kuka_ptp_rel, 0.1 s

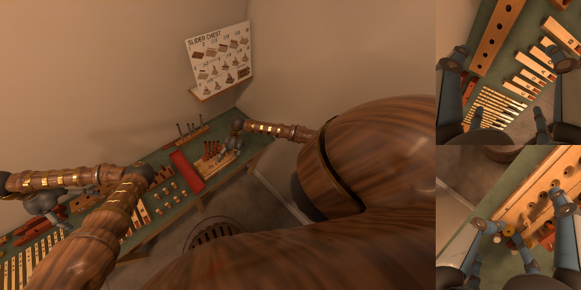R joints 75 60 -113 107 57 -78 30, 535 -343 841, -2 6 -100, 98 20 -1, 19, tips 0 -20 178, 116 0 177, 4 19 177, -116 0 177. L joints -21 50 84 107 -52 -105 12, 536 540 981, 0 0 -100, 0 -100 0, 195, tips 0 110 179, 110 0 179, 0 -110 179, -110 0 179. Torso joints 484. Base. Head -25 56. Camera 100 -35 1716, 50 -23 -83, -42 -91 0

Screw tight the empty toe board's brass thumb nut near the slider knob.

R: PTP_REL {A1 0.02, A2 -0.34, A3 0.28, A4 -0.07, A5 -0.22, A6 -0.43, A7 1.51}
R: GRIP(4.2)
